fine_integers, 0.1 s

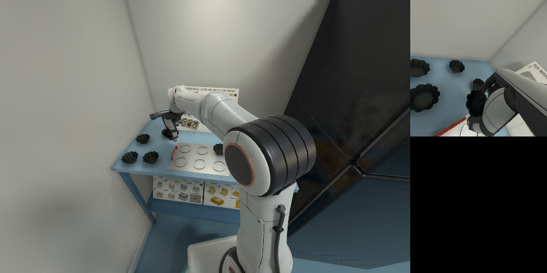R 656 221 964, 0 0 -100, 93 37 0, 41, tips 21 23 176, 21 109 178, 9 62 97, -14 58 86, -31 57 78. Base. Head -10 39. Camera 26 142 1441, 76 -14 -63, -17 -98 0
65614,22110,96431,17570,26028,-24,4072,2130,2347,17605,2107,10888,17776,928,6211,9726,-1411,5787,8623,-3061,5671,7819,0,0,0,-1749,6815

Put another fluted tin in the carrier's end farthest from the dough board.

64369,18136,95943,17681,25957,-53,2538,2134,2658,17577,2129,10558,17743,926,6211,9713,-1426,5814,8589,-3009,5666,7815,1,2,0,-1749,6815
